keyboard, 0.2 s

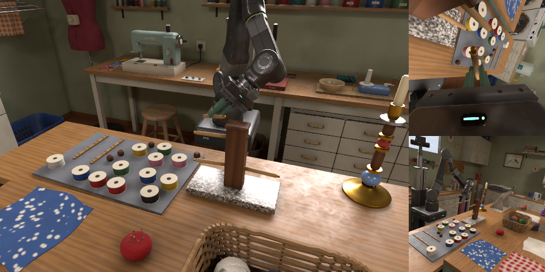R 31 369 813, -70 71 -1, -70 -70 -13, 10. Base. Camera 570, 0 48 88, 100 0 0

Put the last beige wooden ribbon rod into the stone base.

> d37 f6 s26 i2 q11 j6 x10
